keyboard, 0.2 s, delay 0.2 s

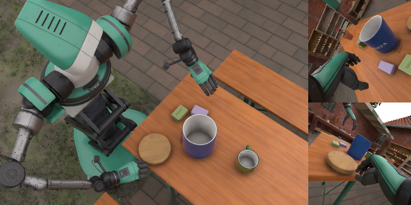R -182 1398 452, 45 84 30, 81 -53 26, 4, tips 15 37 124, 21 56 126, 4 56 125, -12 57 122, -28 59 109. L 106 1262 771, 28 96 4, -46 9 88, 74, tips 15 -2 125, 21 -92 126, 4 -92 126, -13 -92 122, -28 -92 108. Camera 1446, -8 87 48, 100 9 0

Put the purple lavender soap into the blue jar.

L> a5 f14 s1 e8 l1 z2
